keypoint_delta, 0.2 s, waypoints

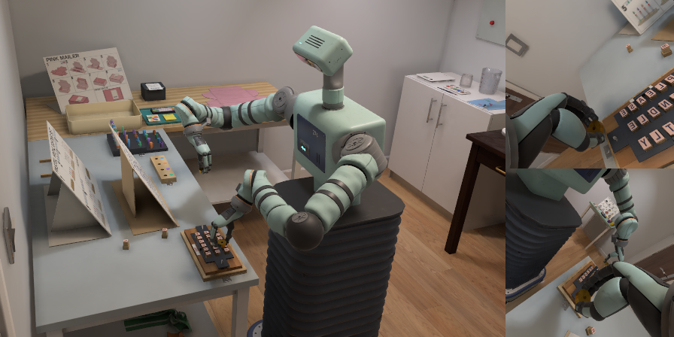R -126 773 1551, 0 100 0, 51 0 -86, 18, tips 12 22 105, 19 54 105, 5 53 105. L -45 861 1256, 0 100 0, 84 0 54, 18, tips 13 -23 105, 21 -53 105, 5 -54 105. Base. Camera 970, 2 44 90, 100 -5 0

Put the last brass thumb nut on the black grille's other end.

R532512466501500478501499518t502517495i499489497m500494498 L501500500486500492511500508t501484496i498508497m500507497 B500500500
